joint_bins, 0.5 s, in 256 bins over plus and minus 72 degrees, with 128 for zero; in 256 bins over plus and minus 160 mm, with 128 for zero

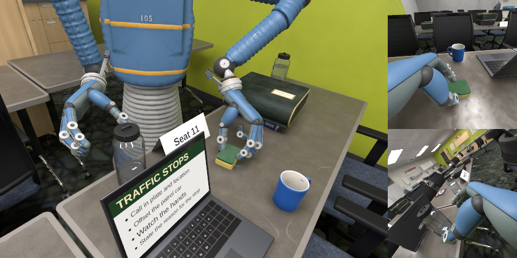R joints 108 -2 14 112 5 75 61, 750 -86 127, 64 64 -42, 71 -71 0, 120, tips 26 1 198, 37 147 200, 7 147 199, -22 149 194. L joints 93 48 51 111 -155 -66 158, 722 340 36, 39 -27 -88, -57 -82 0, 45, tips 26 -36 198, 42 -106 200, 11 -107 200, -18 -65 104. Torso joints 266. Camera 1342 104 559, -82 11 -57, 9 99 7

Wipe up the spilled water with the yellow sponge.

128 128 128 128 128 128 128 200 128 128 128 128 128 128 128 128 128 128 128 128 130 134 126 124 127 137 123 50 128 128 128 128 128 128 128 128 128 128 128 128 128
